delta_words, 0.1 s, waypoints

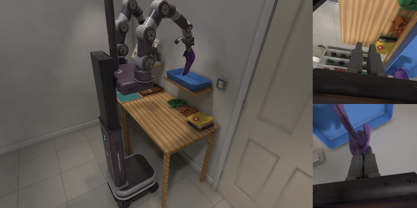R 262 318 1406, 23 83 50, -48 -35 80, 7. L -19 443 1471, 16 95 -26, 84 0 54, 14. Base. Camera 951, 1 50 86, 100 -2 0

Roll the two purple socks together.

R left 6 up 11 near 3 tipaway 6 cw 10 tipleft 8 close 1 L right 0 cw 1 B500500500
